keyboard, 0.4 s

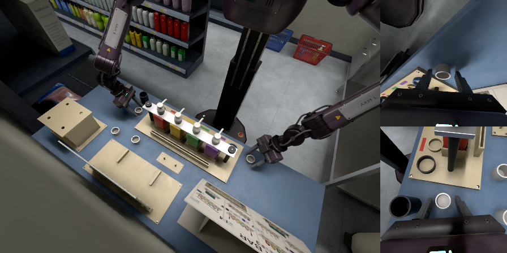R -239 707 545, 48 87 -14, -29 0 -96, 56. L 306 706 286, -48 87 -11, 22 0 -97, 56. Base. Camera 719, 4 84 54, 100 -4 0

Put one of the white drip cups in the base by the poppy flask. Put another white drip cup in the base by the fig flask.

R> f1 x50 L> f1 w1 x40
